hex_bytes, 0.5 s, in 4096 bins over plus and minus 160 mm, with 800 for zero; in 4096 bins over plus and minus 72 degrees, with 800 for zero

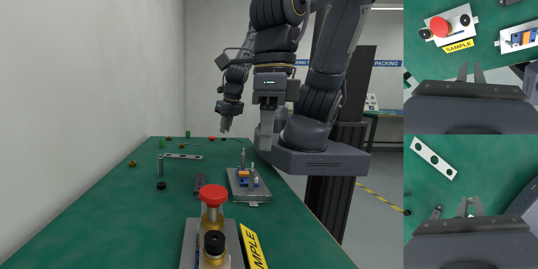R 99 166 788, -14 97 20, 84 0 55, 16. L 121 97 346, 0 100 0, 37 0 93, 15. Base. Camera 314, 0 23 97, 100 -1 0

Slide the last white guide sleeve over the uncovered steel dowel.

61E87D7D97E480986CFFF800800800800800800DDA800800800
